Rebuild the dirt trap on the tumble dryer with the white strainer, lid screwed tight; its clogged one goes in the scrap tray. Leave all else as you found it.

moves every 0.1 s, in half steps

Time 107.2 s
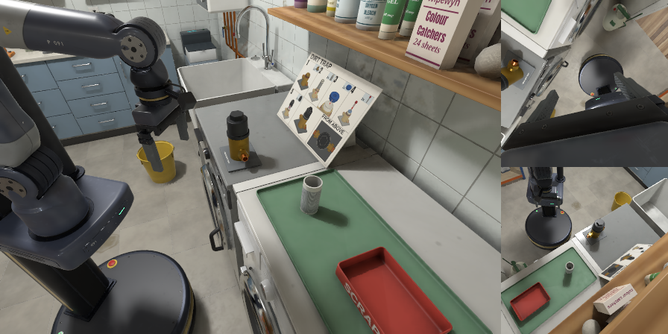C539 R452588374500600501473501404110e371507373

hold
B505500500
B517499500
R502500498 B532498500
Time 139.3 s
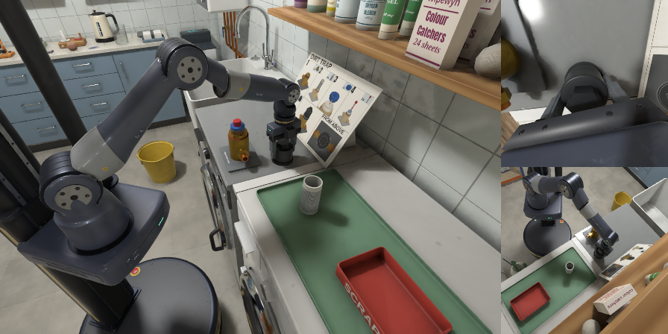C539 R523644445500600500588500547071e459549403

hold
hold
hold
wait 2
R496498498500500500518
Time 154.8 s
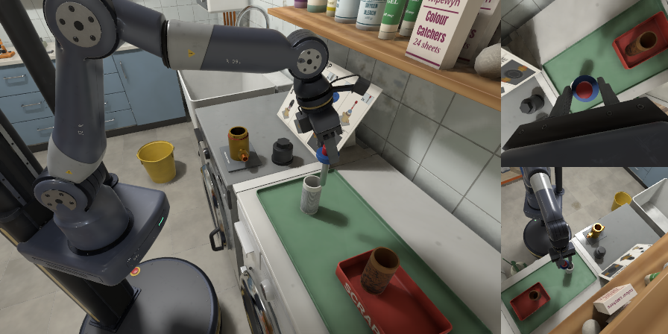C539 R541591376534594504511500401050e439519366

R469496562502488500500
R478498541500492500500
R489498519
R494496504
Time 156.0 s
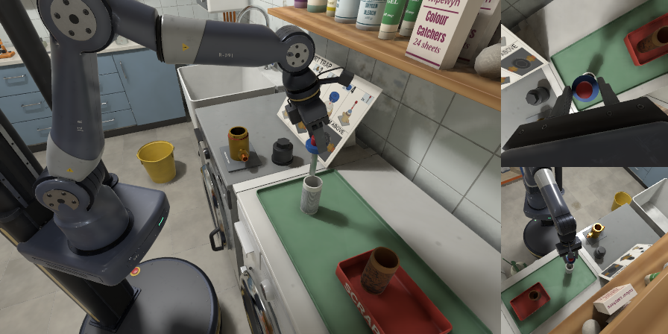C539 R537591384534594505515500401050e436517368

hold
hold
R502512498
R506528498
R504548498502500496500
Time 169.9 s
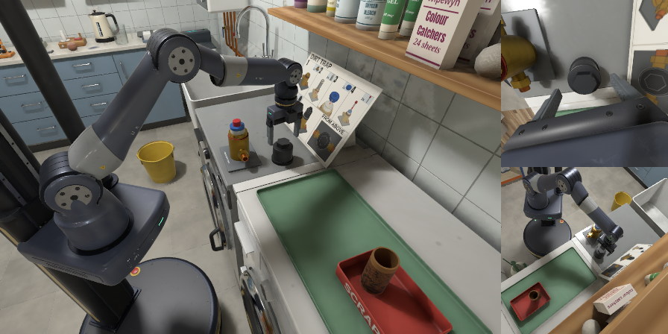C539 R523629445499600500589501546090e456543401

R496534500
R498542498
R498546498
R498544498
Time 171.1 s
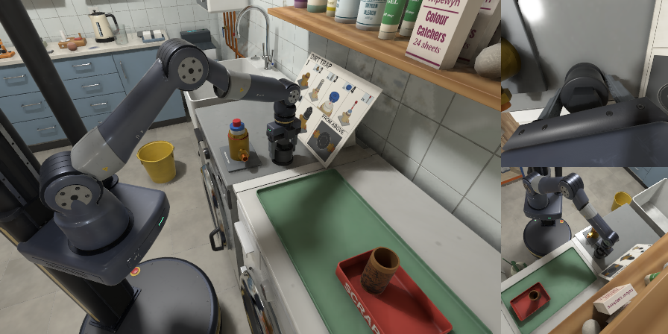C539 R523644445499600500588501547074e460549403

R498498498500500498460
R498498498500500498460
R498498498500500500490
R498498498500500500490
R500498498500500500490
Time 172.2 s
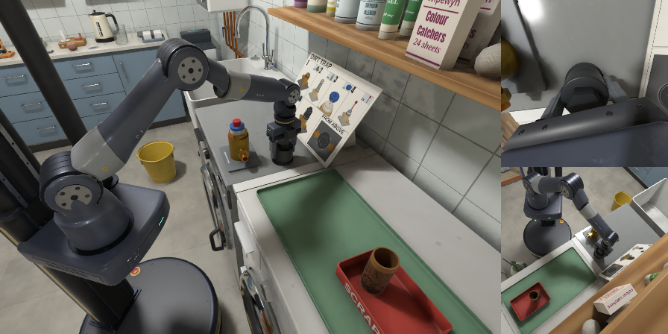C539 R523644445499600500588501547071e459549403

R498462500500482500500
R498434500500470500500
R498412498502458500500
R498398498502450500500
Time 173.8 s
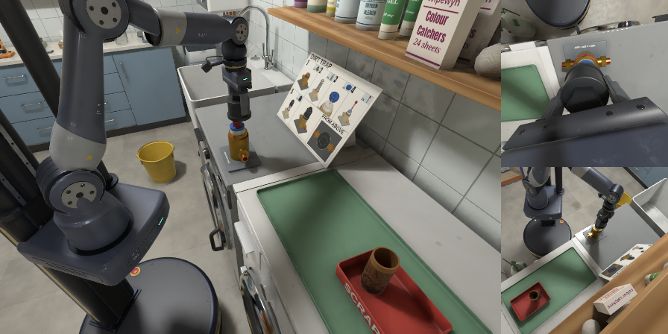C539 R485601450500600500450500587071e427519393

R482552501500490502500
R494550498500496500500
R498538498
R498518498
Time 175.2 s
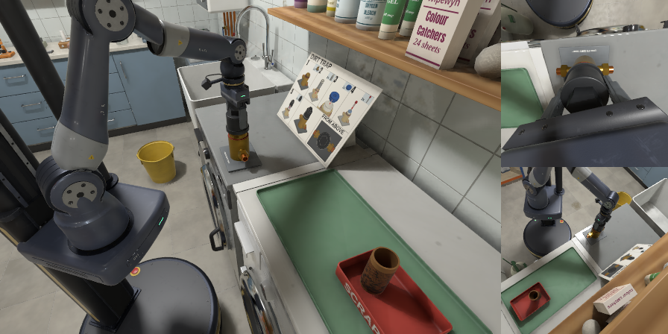C539 R484614450500600500448500585071e429520396

R502506500496500506500
R502504500494500508500
R500504498
hold
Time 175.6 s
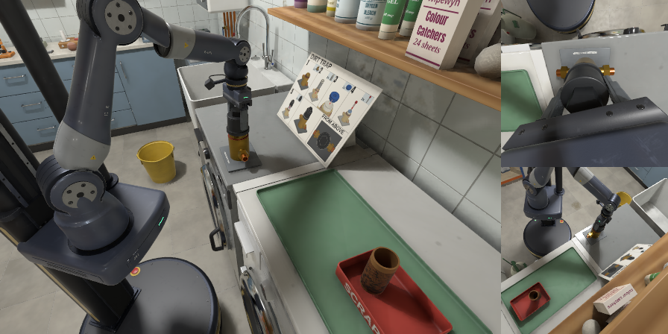C539 R484615450495600497448500585071e431522398

R496500496
R496500496
R496500498502500498500
R498502498504500496500
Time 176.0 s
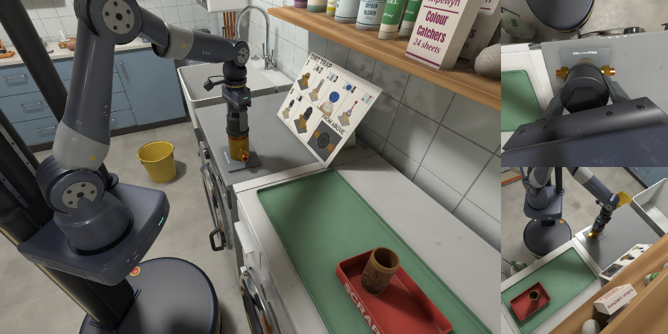C539 R484616450497600498448500585071e431522397

R498502498504500494500
R498502498504500496500
R500502500
hold
hold
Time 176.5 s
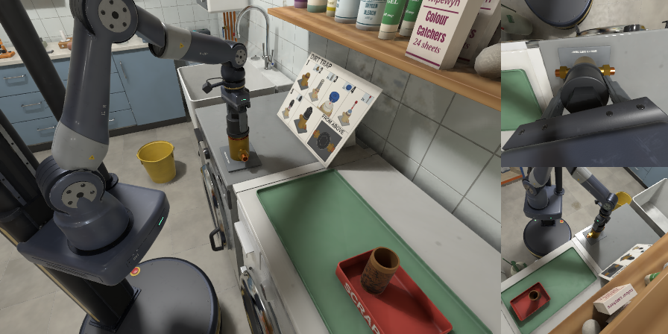C539 R484616450499600500448500585071e430521396

R500502500500550498500
R500502500500600498500
R500502500500616498500
R502502500500618498500
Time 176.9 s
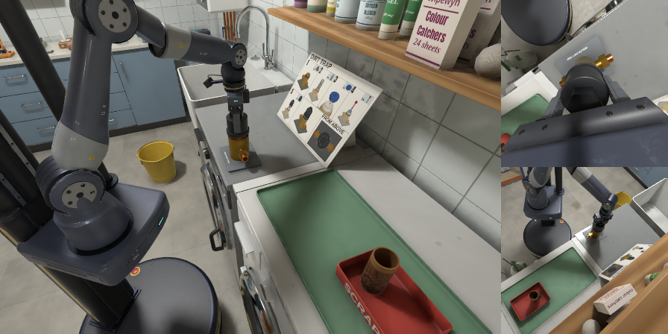C539 R484616450499600500505500600071e430521396

R502502498500618498500
R502502498498620498500
R500502498498618498500
R500502498498618498500
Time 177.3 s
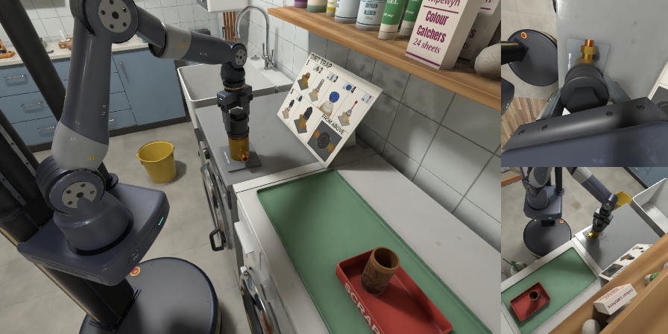C539 R484616450499600500581500559071e430521396

R500502498498618498500
R500502498500618498500
R500502496500618498500
R498502496500618498500
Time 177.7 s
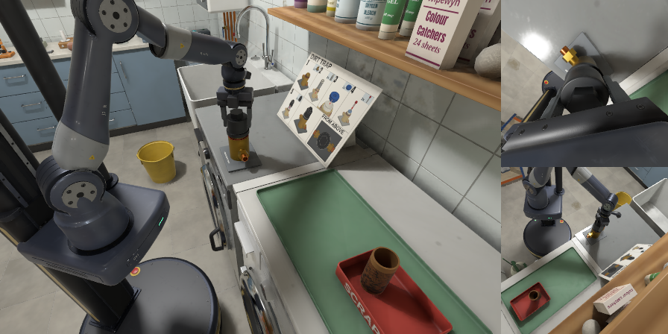C539 R484616450499600500597501474071e430521396

R498502496500620498500
R498502498498618498500
R498502498498618498500
R498502498498618498500
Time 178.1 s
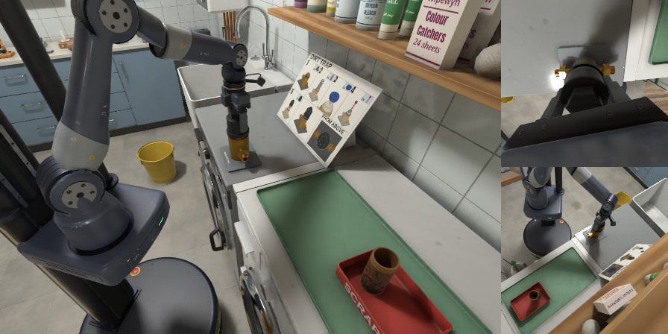C539 R484617450499600501540501408071e430521396

R498502498498620498500
R498502498498618498500
R498500498498618498500
R496502498498620498500
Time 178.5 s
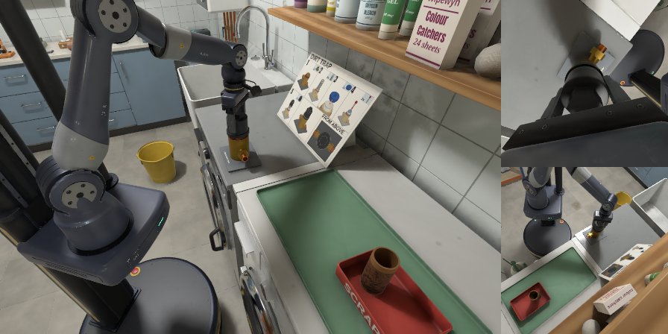C539 R484617450500600501453501412071e430521396

R496502500498616500500
R496502500498618500500
R498502500500618500500
R498502500500620500500
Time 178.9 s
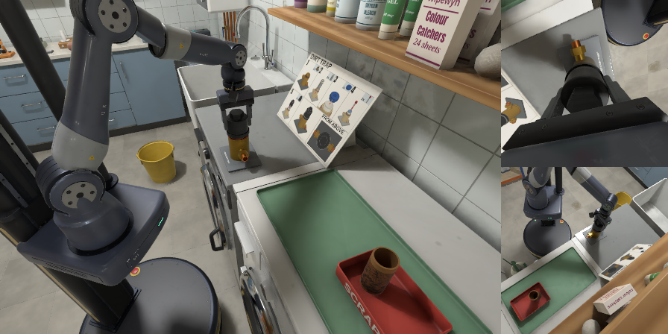C539 R484617450500600500402500482071e430521396

R498502500500618500500
R498502502500610500500
R498500502500568500500
hold
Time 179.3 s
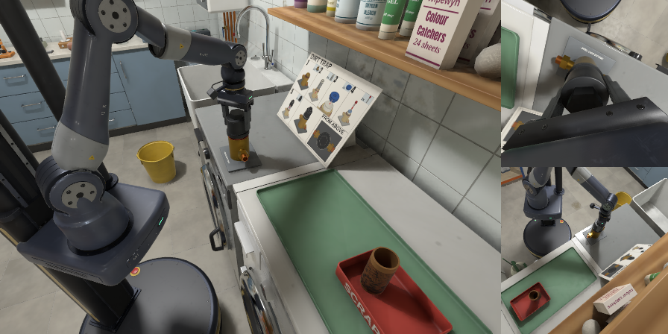C539 R484617450500600500415500552071e430521396

R500500500500504500500
hold
R498498498
hold
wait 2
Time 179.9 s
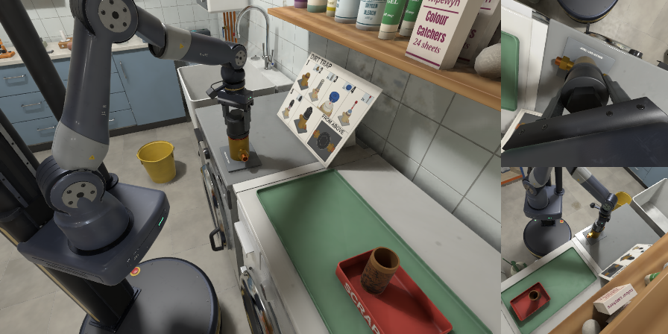C539 R484617450500600500416500554071e430521396

R500498498500500500510
R500498498500500500509
R498500498
hold
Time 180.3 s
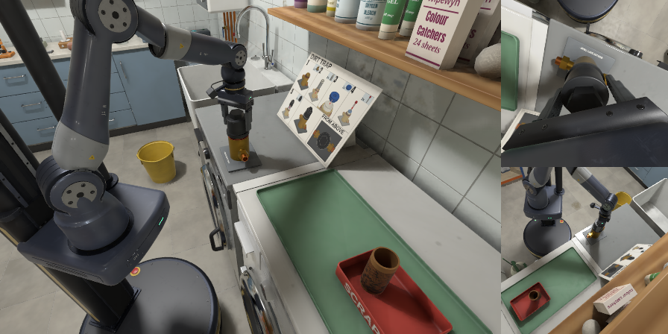C539 R484617450500600500416500554080e430521396

R498498498500496500500
R500498500500460500500
R500500500500414500500
R500502500500388500500
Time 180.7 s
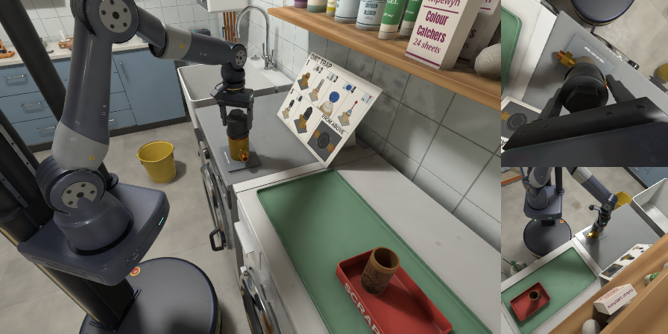C539 R484617450500600500403500523080e430521396

R500500498500384500500
R500498498500384500500
R498498498500384500500
R498498498500382500500
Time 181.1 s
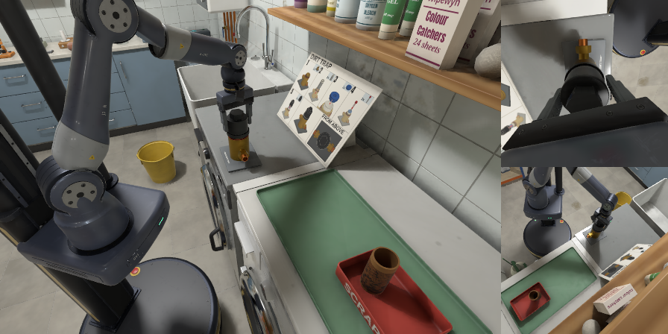C539 R484617450500600500420500440080e430521396

R500498498500382502500
R500498498498384502500
R498500498500384500500
R498500498500382500500
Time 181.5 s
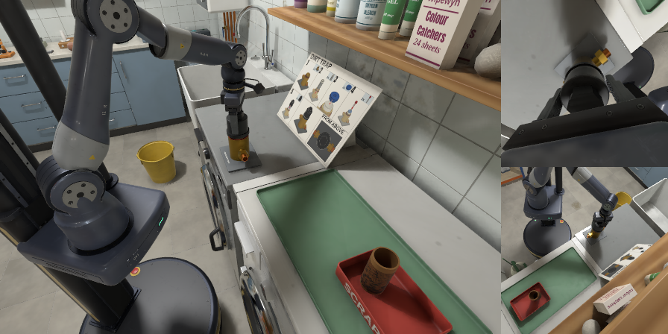C539 R484617450500600500498500400080e430521396

R500498498500382500500
R500498500500384502500
R498498498500382500500
R498500498500382500500
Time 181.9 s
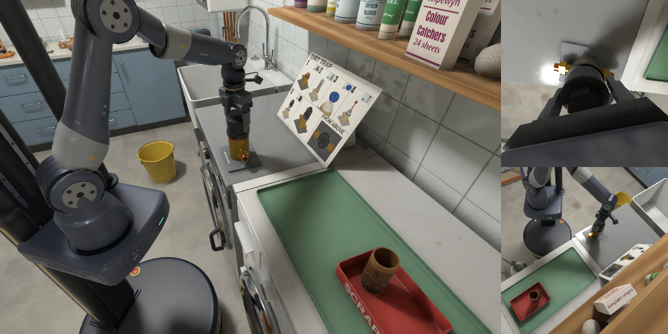C539 R484617450500600500577500436080e430521396

R498498498498384500500
R500498498498384500500
R500498498500382500500
R500500498500382502500
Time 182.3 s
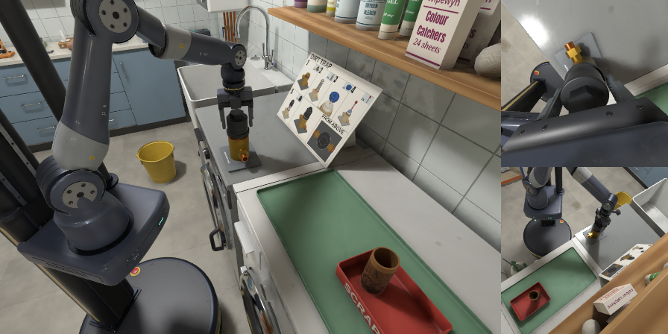C539 R484617450500600500598500520080e430521396

R498500498500382502500
R498498498500382500500
R500498498500384500500
R500498498500384500500
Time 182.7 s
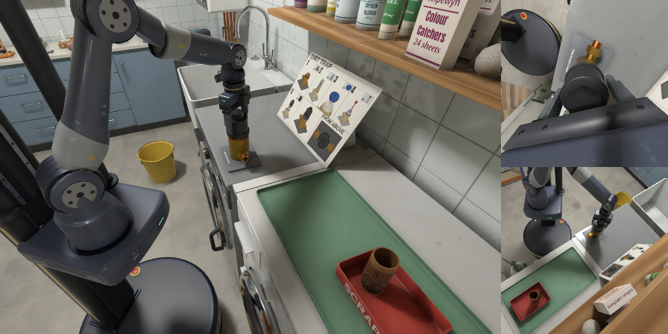C539 R484617450500600500545500589080e430521397

R500500498500382500500
R498498498500382500500
R498498498500386500460
R498498498500422500460
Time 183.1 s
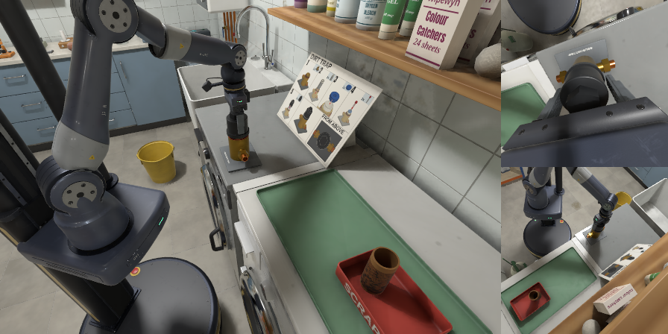C539 R484617450500600500460500592080e430521396

R500500498500468500460
R500500500500494500460
R500500500500504500490
R500500500500542500490
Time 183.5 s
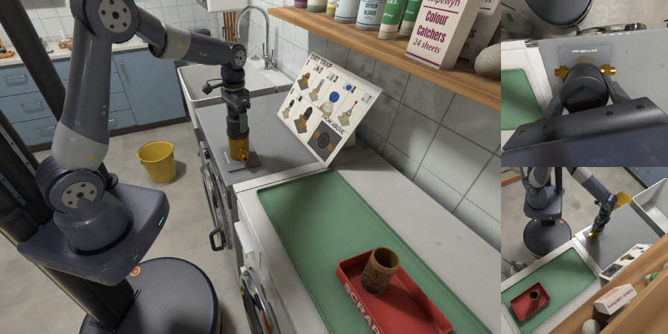C539 R484617450500600500448500586072e430521396

R500500500500588500490
R500500500500614500500
R500500500500620498500
R500500500500618498500
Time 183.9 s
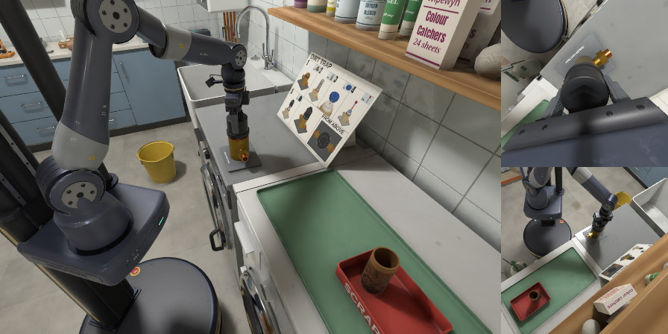C539 R484617450500600500521500598072e430521397

R500500498500620498500
R500500498500620498500
R500500498500620498500
R500500498500618498500
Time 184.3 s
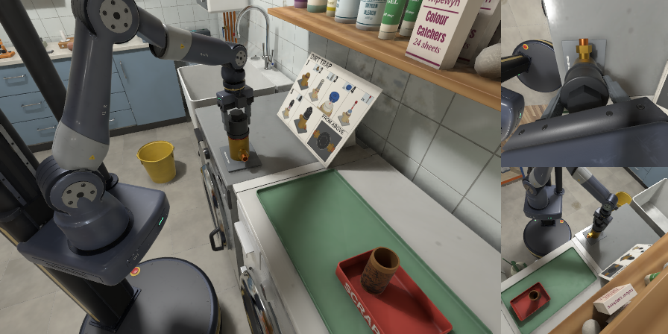C539 R484617450499600500590501543072e430521397

R500500498500616498500
R500500498500616498500
R500500498500618496500
R498500498500616496500
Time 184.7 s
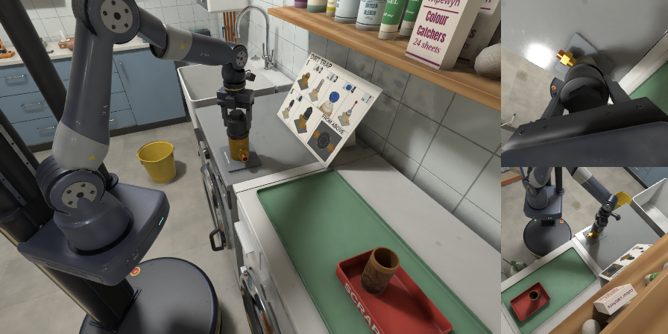C539 R484617450499600500590501456072e430521397

R498500498500616496500
R498500498500616496500
R498500498498618498500
R498500498498618498500
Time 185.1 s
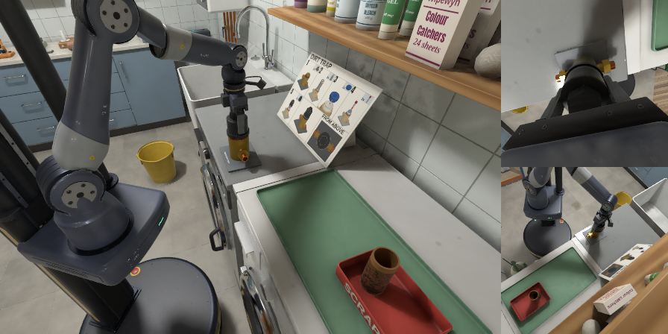C539 R484617450499600501522501402071e430521396

R498500498498616498500
R498500498498616498500
R498500498498616498500
R498500498498616498500
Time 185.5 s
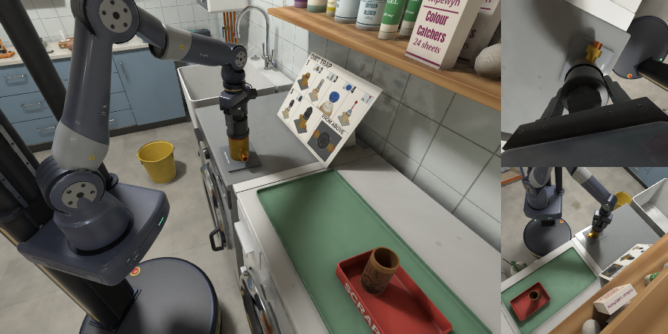C539 R484618450500600501437501422071e430521396

R498500498498616500500
R498500500498618500500
R498500500500616500500
R498500500500618500500
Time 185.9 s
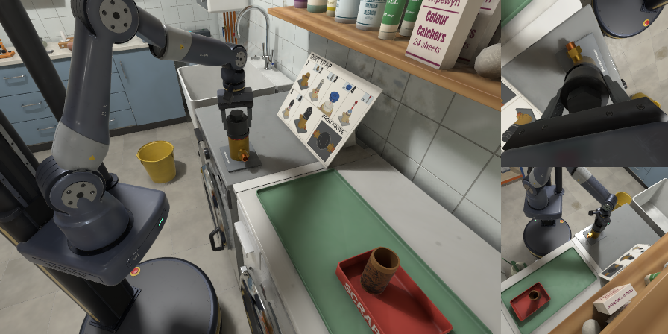C539 R484618450500600500400500499071e430521397

R498500500500614500500
R498500500500576500500
R498500500500532500500
hold
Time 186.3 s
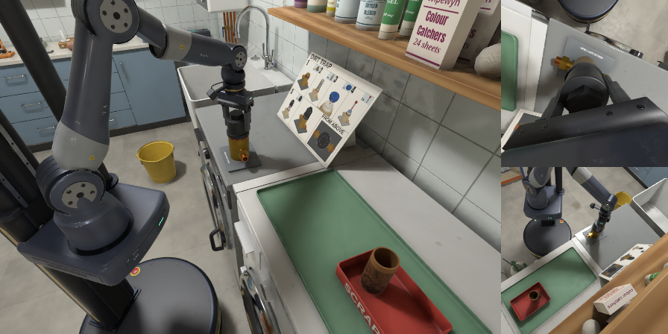C539 R484618450500600500416500554071e430521397

hold
R498498498500500500500
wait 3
R498498498500500500510
R498498498500500500509
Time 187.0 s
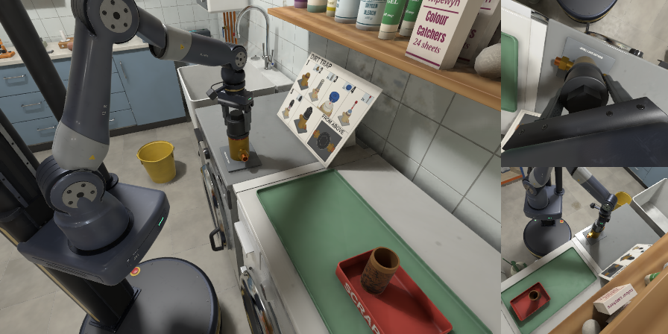C539 R484618450500600500416500555079e430521396

hold
hold
hold
R500500500500468500500
R500500500500420500500
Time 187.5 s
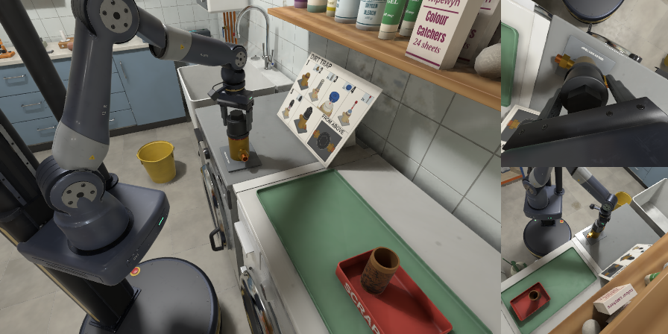C539 R484618450500600500408500538080e430521397

R500500498500390500500
R500498498500384500500
R498498498500384500500
R498498498500384500500
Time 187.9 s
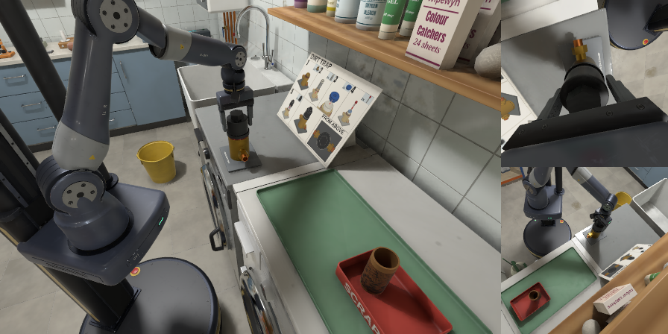C539 R484618450500600500412500453080e430521397

R500498498500382500500
R500498498500382502500
R498500498498382502500
R498500498500384500500
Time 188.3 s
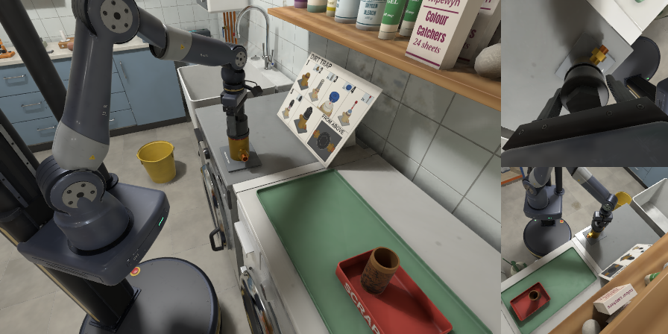C539 R484618450500600500482500402080e430521397

R500498498500384500500
R500498498500382500500
R498500498500382500500
R498500498498382500500
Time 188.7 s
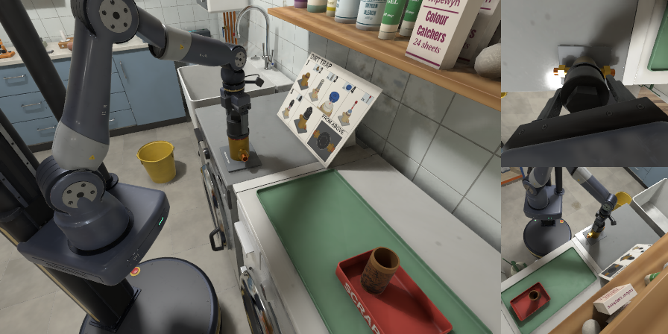C539 R484618450500600500566500425080e430521397

R500498498498384502500
R500498500500382502500
R500498498500384500500
R498498498500382500500
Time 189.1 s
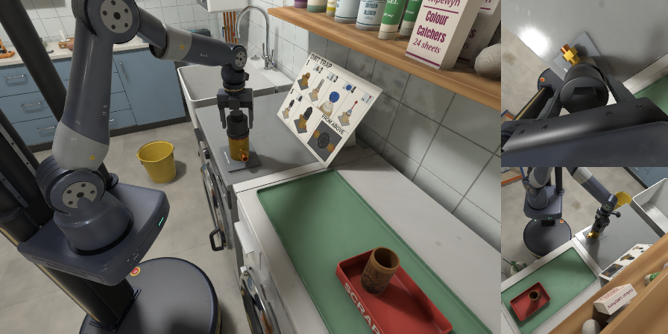C539 R484618450500600500600500504080e430521397

R498498498500382500500
R498500498500382500500
R500500498500384500500
R500498498498382502500
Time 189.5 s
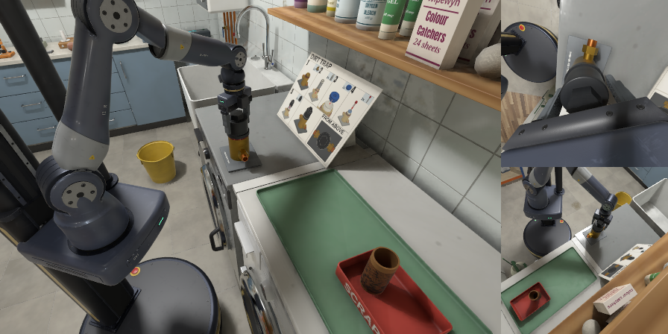C539 R484618450500600500559500581080e430521397

R500498498498384500500
R498498498500384500500
R498498498500382502500
R498500498500382502460
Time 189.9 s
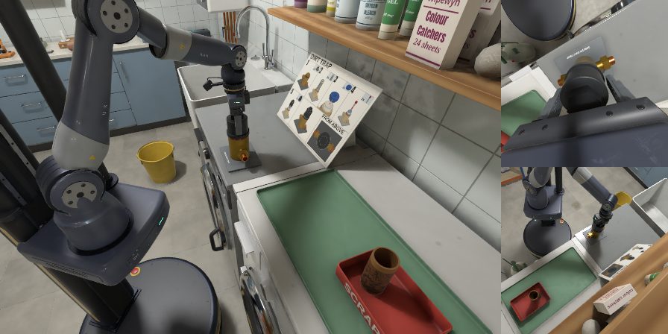C539 R484618450500600499473500596080e430521397

R500500498500414500460
R500498498500464500460
R500498500502492500490
R500498500502500500490
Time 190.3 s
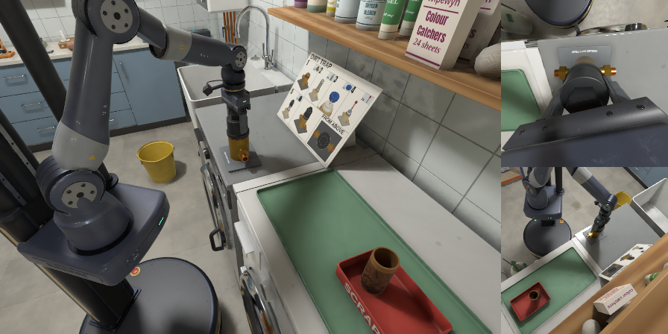C539 R484618450500600500448500585071e430521397

R500498500500532500490
R500498500500580498500
R500498500500610498500
R500498500500618498500
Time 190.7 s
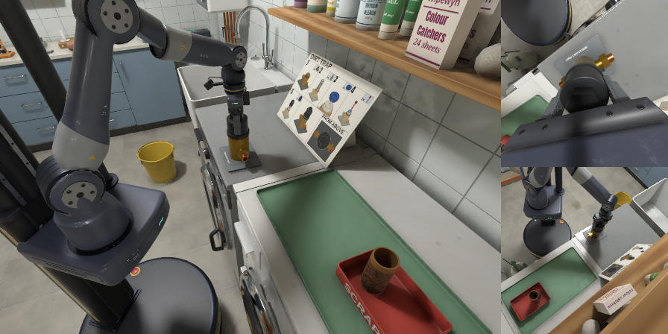C539 R484618450500600500506500600071e430522397

R500498500500618498500
R500498498500620498500
R500498498500620498500
R500498498500618498500
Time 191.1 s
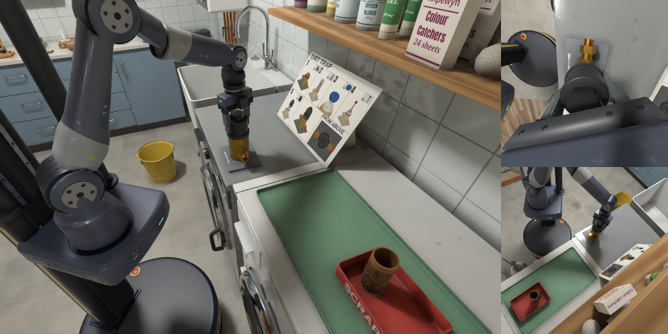C539 R484618450499600500582500557071e430522397

R500498498500618498500
R500498498500618498500
R498498498500616498500
R498498498500616498500
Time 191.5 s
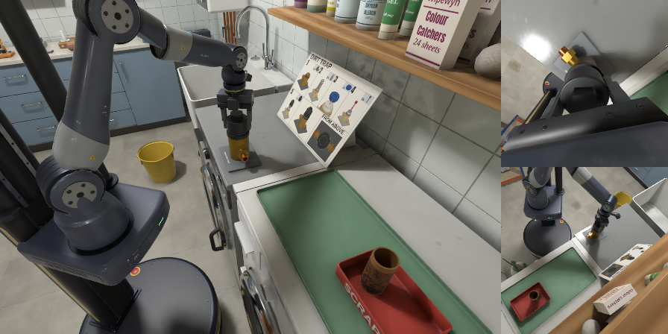C539 R484618450499600500596501471071e430522397

R498498498500618498500
R498498498498616498500
R498498498498618498500
R498498498498618498500
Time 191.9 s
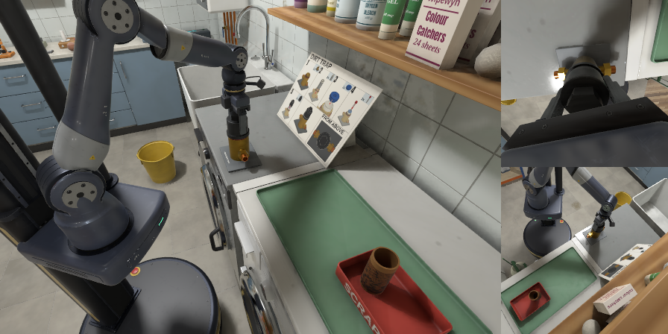C539 R484618450499600501537501407071e430522397

R498498498498616498500
R498498498498618498500
R498498498498618498500
R498498498498618498500
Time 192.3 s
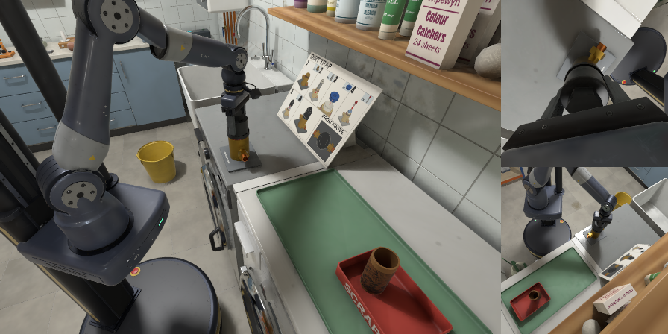C539 R484618450499600501451501413071e430521397

R498498498498616498500
R498498498498618498500
R498498498498618500500
R498498500498616500500
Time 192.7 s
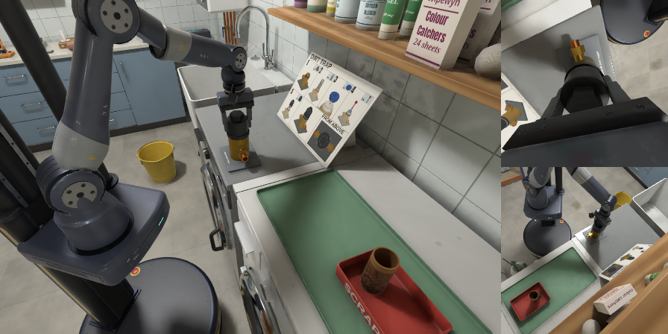C539 R484619450500600500401500485071e430521397

R498498500500616500500
R498498500500616500500
R498498500500586500500
R498498500500538500500
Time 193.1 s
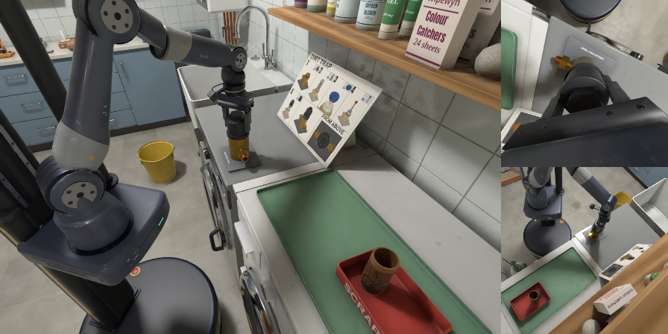C539 R484619450500600500415500553071e430522397

hold
hold
R498498500500500500510
hold
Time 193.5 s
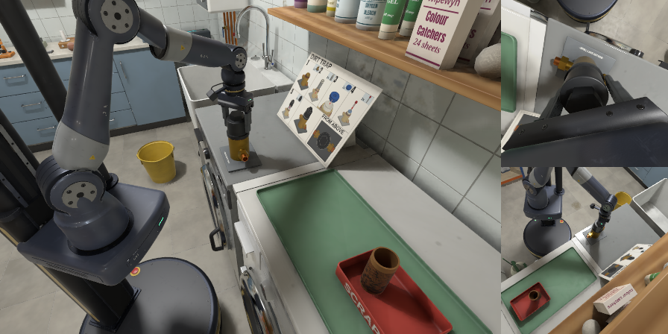C539 R484619450500600500416500554080e430522397

hold
hold
R500498496500488500500
R500498498500446500500
